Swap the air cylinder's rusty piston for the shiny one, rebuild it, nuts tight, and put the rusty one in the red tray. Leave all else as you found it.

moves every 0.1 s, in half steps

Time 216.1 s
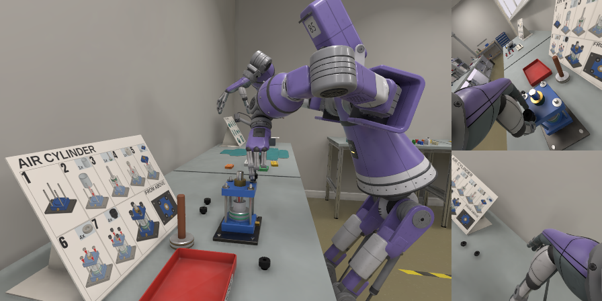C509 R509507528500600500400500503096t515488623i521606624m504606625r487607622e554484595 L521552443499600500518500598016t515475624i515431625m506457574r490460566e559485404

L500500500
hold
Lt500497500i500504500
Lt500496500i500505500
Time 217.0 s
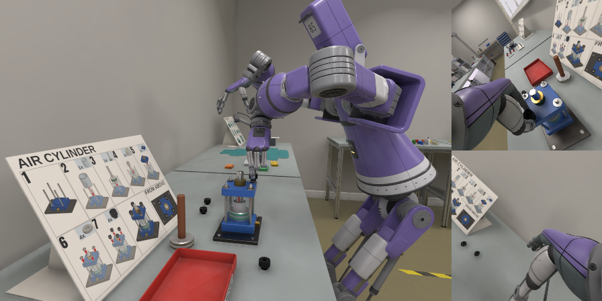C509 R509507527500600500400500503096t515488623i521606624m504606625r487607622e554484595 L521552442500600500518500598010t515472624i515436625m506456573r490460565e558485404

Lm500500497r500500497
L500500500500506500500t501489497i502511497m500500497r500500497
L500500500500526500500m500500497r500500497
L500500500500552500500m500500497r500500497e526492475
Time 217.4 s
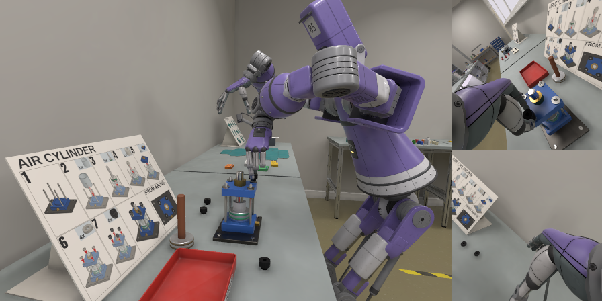C509 R509507528500600500400500503096t515488623i521606624m504606625r487607622e554484595 L521552442500600500532500595009t516471624i516437625m506456569r490460561e560485403

L500500500500578500500
L500500500500600500500i501511497m500500497r500499497
L500500500502608499500e592514429
L500500500502610499500m500500497r500499498
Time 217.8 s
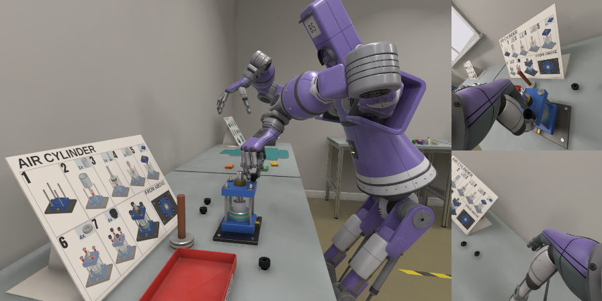C509 R509507527500600500400500503096t515488623i521606624m504606625r487607622e554484595 L521552443501600500588499548009t516471624i515437625m507456566r490459557e574486391

L500500500501608502500
L502500499501606502500m500499498r500499499
L502500499503594500500
L500500500503586500500
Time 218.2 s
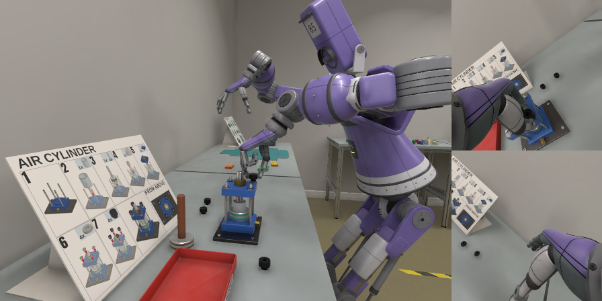C509 R509507527500600500400500503096t515488623i521606624m504606625r487607622e554484596 L521552443500600499598499482009t517470624i515437625m507455564r490458556e593493381

L500500500503584500500
L500500500502582499500e503498497
L499500498502580499500
L499500498500582500500
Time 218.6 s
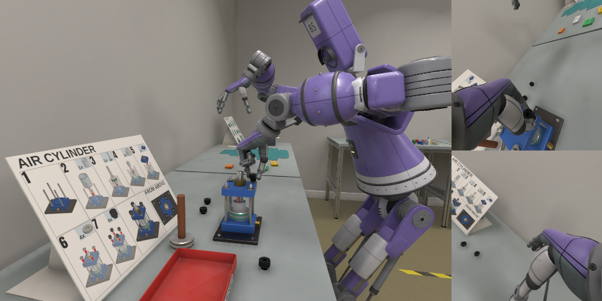C509 R509507527500600500400500503096t515488623i521606624m504606625r487607622e554484596 L521552442500600500564500423009t517470624i515437625m507455564r490458556e595493381

L500500500500586500500
L500500500500590500500t498490498i502512497m500500499r500499499
L499500498500600500500
L500500500500606500500
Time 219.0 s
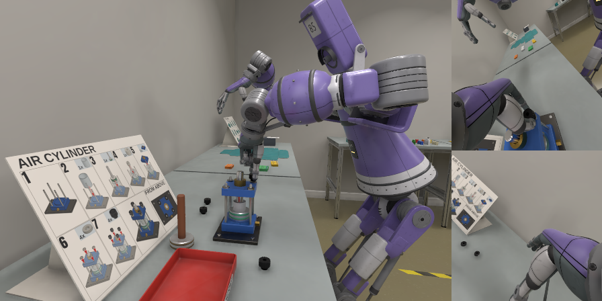C509 R509507527500600500400500503096t515488623i521606624m504606625r487607622e554484595 L521552442500600500509500400009t517470624i515436626m507455563r490457555e583492385

L500502500500612500500
L500502500499614498500
L500500500499614498500e415496564
L500500500499604498500e429484562
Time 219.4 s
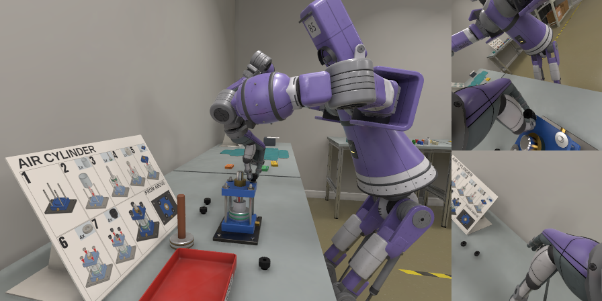C509 R509507527500600500400500503096t515488623i521606624m504606625r487607622e554484595 L521552443500600502431501427009t516470624i515437626m507455563r490457555e565492396

L500500500497580500500
L500500500497558500500
L500500500497530500500t497490497i502512496
hold
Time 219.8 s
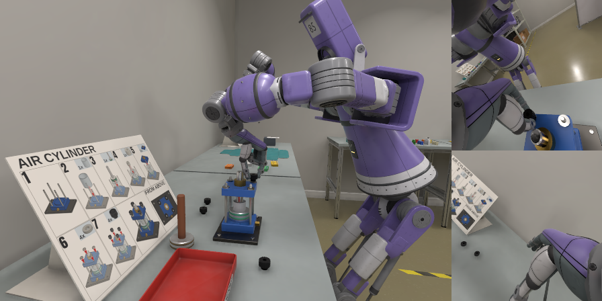C509 R509507527500600500400500503096t515488623i521606624m504606625r487607622e554484595 L521552443500600501407501464009t516470624i515437626m507455563r490457555e558490403

hold
hold
L497500500497498500500t499493498i501508498
L497500500497492500500t500498500i500502500
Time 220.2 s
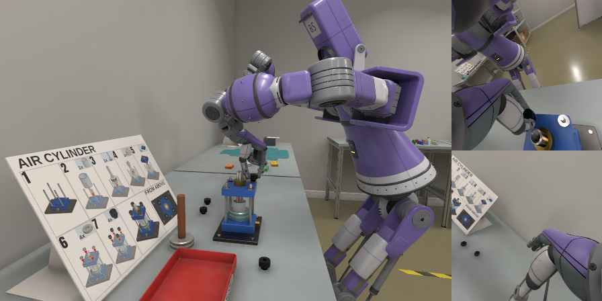C509 R509507527500600500400500503096t515488623i521606624m504606625r487607622e554484595 L521552442500600500407500463010t515470624i515436626m507455563r490457555e558490403

L500498500500478500500t500501500i500499500
L500496500500458500500t500502500e523496477
L500494500500426500500t500502500i500499500
L500492500500402500500t500502500i500499500
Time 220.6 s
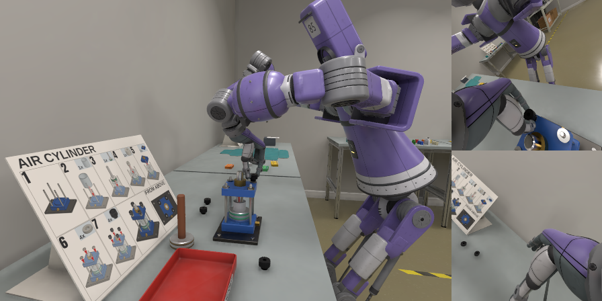C509 R509507528500600500400500503096t515488623i521606624m504606625r487607622e554484596 L520551443500600499425500434013t515473625i515434626m507455563r490457555e563490398

L500494497501394502500t500503500i500497500e579498438
L502498499501390502500m500501503r500501503
L502500499501388502500m500501507r500501505
L502500499503390500500m500502507r500501505
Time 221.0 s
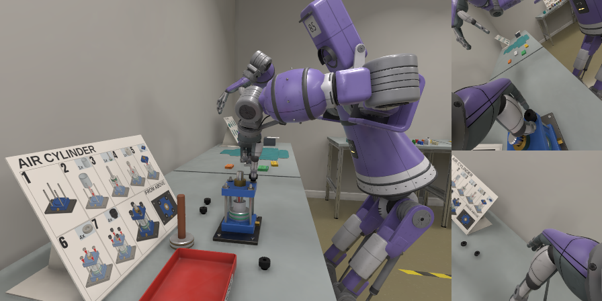C509 R509507527500600500400500503096t515488623i521606624m504606625r487607622e554484596 L520550442500600499507499400017t515475624i515431626m507457568r490458559e581491386

L500500500503398500500m500500506r500501506
L501500502500406500500m500500502r500501505
L501500502500412500500m500500502r500501504
L501500502501416502500m500500502
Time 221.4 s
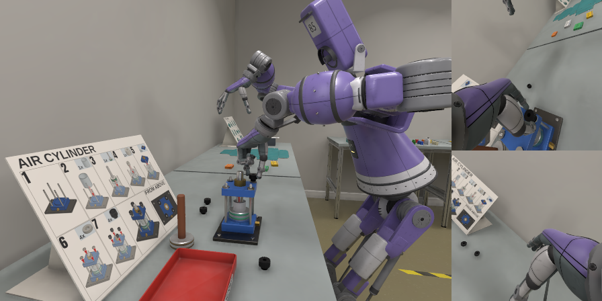C509 R509507528500600500400500503096t515488623i521606624m504606625r487607622e554484596 L520550442501600500570499428017t515476624i515431626m507457572r490459565e594494381

L501500502501418502500
L501500502500418500500m499499502
L500500500500414500500
L499500498498410501500e458486513
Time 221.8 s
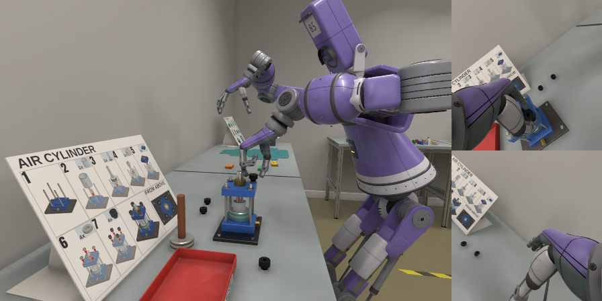C509 R509507527500600500400500503096t515488623i521606624m504606625r487607622e554484596 L521551442501600500599499484017t515476624i515431626m506456574r490459565e595494381

L497500500498402501500
L497498500498394501500e405472541
L500500500499388498500e392466555
L500500500499388498500
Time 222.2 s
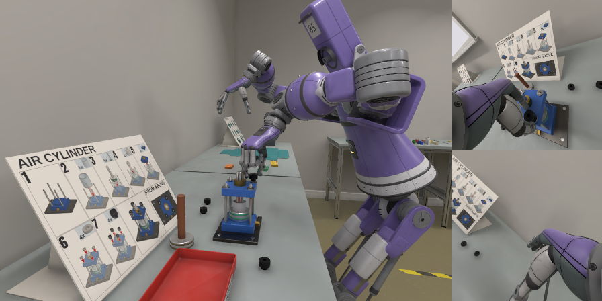C509 R509507527500600500400500503096t515488623i521606624m504606625r487607622e554484595 L521550442500600501586499551017t515476624i515431626m506456574r490459565e577489388

L500504500497388500500e399486576
L500508500496396498500e416488571
L500506500497418497500e441482560
L501504502497446497500e466476538
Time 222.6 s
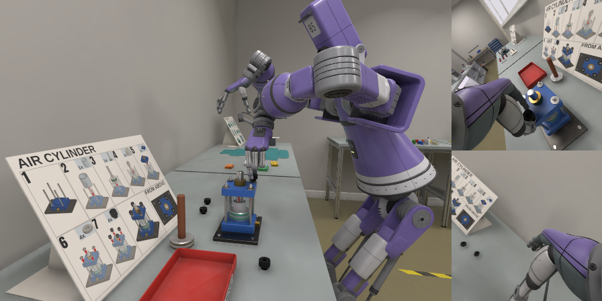C509 R509507528500600500400500503096t515488623i521606624m504606625r487607622e554484595 L520552442499600500525500597017t515476624i516431626m506456574r490459565e560485402

L503504500499472498500
L500500500
hold
hold
Lt500496500i500506500
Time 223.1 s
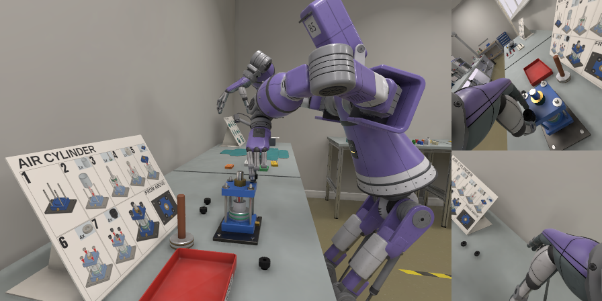C509 R509507527500600500400500503096t515488623i521606624m504606625r487607622e554484595 L521552443500600500518500598017t515475624i516431626m506456574r490459565e558484404

Lt500495500i500507500
Lt500495500i500507499
Lt500498500i500503499
Lt500496499i500507498
Lt500491497i501511497m500500497r500500498
Lt501488497i502514496r500500497
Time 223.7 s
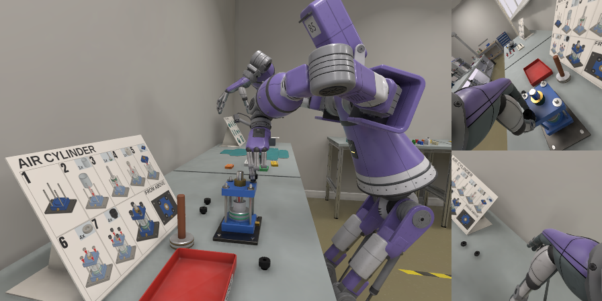C509 R509507527500600500400500503096t515488623i521606624m504606625r487607622e554484596 L520552442500600500518500598010t515471624i515436626m506456572r490459564e558484404

Lm500500497
L500500500500506500500t501489497m500500497r500500497
L500500500500526500500m500500497r500500497
L500500500500550500500m500500497
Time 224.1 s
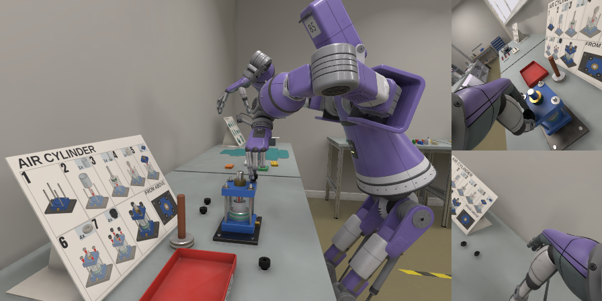C509 R509507528500600500400500503096t515488623i521606624m504606625r487607622e554484596 L520552442500600500531500595010t516471624i515437626m506456569r490459560e559484403

L502500499500580500500m500500497r500500497e550498456
L502500499500602500500
L501500502502610499500t499489497m500500497r500499497e593514427
L500500500502608499500
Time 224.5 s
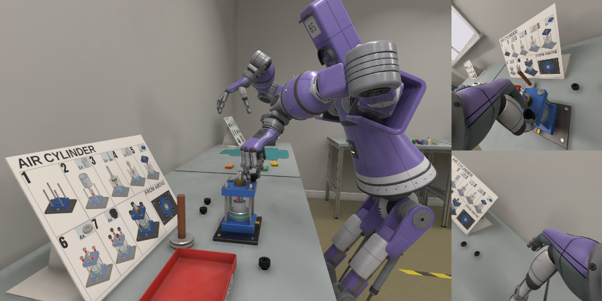C509 R509506527500600500400500503096t515488623i521606624m504606625r487607622e554484596 L520552443501600500588499548010t516471624i515437626m506456565r490459557e574485391

L502500499501608502500m500500497
L503500500501606502500m500499498r499499499
L503500500501596502500
L502500499503588500500
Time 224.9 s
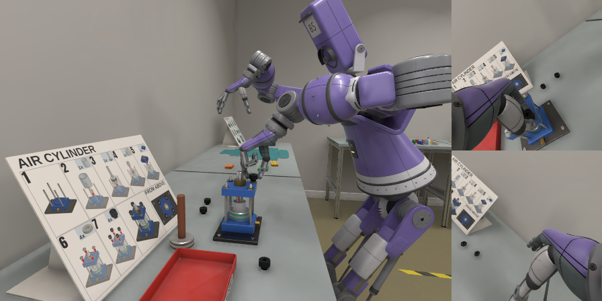C509 R509507527500600500400500503096t515488623i521606624m504606625r487607622e554484596 L521552443500600499597500475010t516471624i515437626m506455563r489458556e593492381

L502500499502586499500
L500500497502582499500
L500500497503578500500
L499500498502580499500
